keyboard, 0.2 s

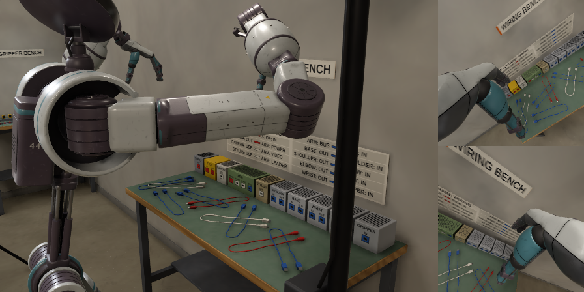R 199 181 1433, 0 100 0, 85 0 53, 119, tips 21 -14 152, 30 130 154, 6 130 155. L -321 177 1723, 0 100 0, -85 0 -52, 119, tips 21 14 152, 30 -130 154, 6 -130 154. Base. Camera 739, 0 27 96, 100 2 0

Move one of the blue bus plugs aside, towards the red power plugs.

B 9 33 0.9
